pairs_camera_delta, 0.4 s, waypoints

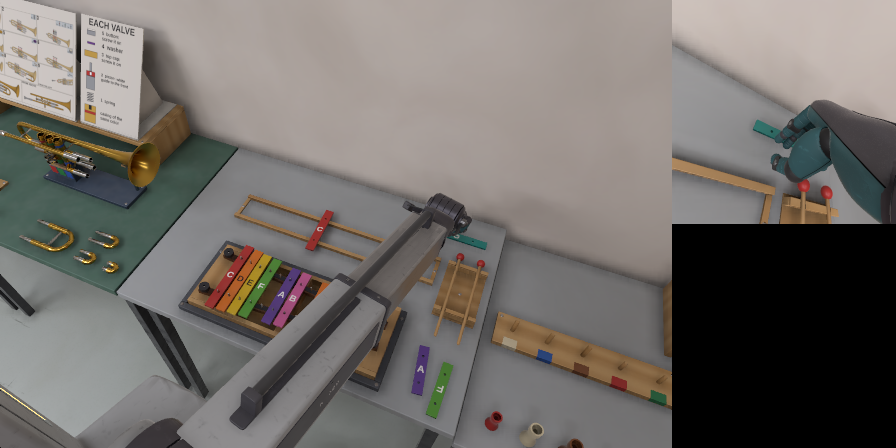R 270 26 1222, -5 63 78, 57 -62 54, 16, tips 15 32 122, 23 63 123, 6 63 123, -9 31 78, -18 32 70. Base. Camera 1000, 1 -65 -76

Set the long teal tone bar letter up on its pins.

position x=+53 y=-21 z=+20 rotation rx=+1.5 ry=-7.1 rz=-8.5 grip=+1 thumb thumb_x=+0 thumb_y=+0 thumb_z=+1 index index_x=+0 index_y=+0 index_z=+0 middle middle_x=+0 middle_y=+0 middle_z=+0 ring ring_x=+0 ring_y=+0 ring_z=+0 little little_x=+1 little_y=+0 little_z=+0 | base forward=+0 left=+0 turn_left=+0.0
